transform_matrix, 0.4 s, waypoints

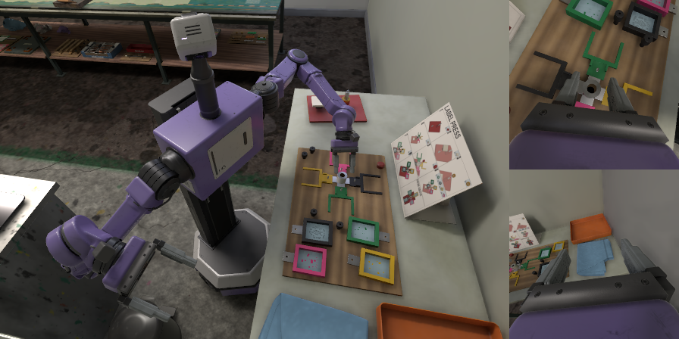R 400 -414 431, 87 34 -36, 37 -93 3, 94. L 408 321 83, 45 -52 -73, -76 -65 0, 52. Base. Camera 645 -428 986, -45 45 -77, 76 65 -5
right matrix: 0.326 0.372 0.869 0.400 0.162 -0.928 0.336 -0.414 0.931 0.031 -0.363 0.431; gripper: 0.094
left matrix: 0.472 -0.761 0.445 0.408 -0.556 -0.649 -0.520 0.321 0.684 -0.002 -0.729 0.083; gripper: 0.052
base: 0.000 0.000 0.000

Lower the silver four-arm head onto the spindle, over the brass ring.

left matrix: 0.473 -0.760 0.446 0.408 -0.555 -0.650 -0.519 0.321 0.684 -0.002 -0.729 0.041
